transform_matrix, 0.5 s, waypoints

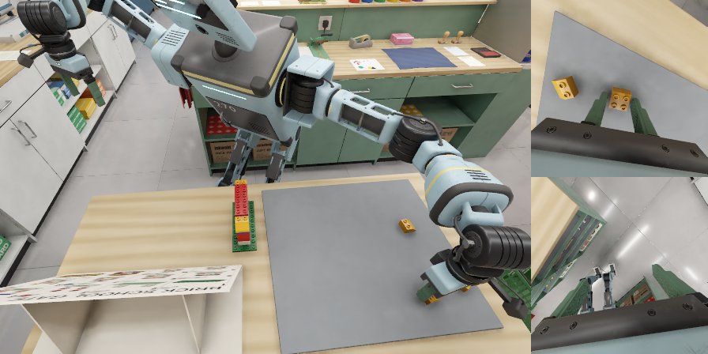R 434 -313 220, 0 0 -100, 0 -100 0, 110. L 431 724 31, 1 -1 -100, 73 -68 1, 41. Base. Camera 789 495 625, -60 -33 -73, -49 87 0
right matrix: 1.000 0.000 0.000 0.434 0.000 -1.000 0.000 -0.313 0.000 0.000 -1.000 0.220; gripper: 0.110
left matrix: 0.682 0.731 0.011 0.431 0.731 -0.682 -0.008 0.724 0.002 0.014 -1.000 0.031; gripper: 0.041
base: 0.000 0.000 0.000

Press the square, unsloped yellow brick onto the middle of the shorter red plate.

left matrix: 0.682 0.731 0.013 0.432 0.731 -0.682 -0.008 0.724 0.003 0.015 -1.000 0.024
